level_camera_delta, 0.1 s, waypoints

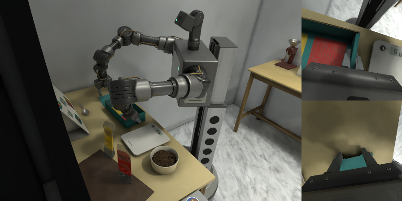R -300 783 1309, 3 99 12, 80 -9 60, 60. L -53 788 1014, 44 84 32, 60 -1 -80, 9. Base. Camera 808, 1 54 84, 100 -3 0

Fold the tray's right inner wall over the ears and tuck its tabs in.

R510474486499499499501 L500504500503500497491 B500500499
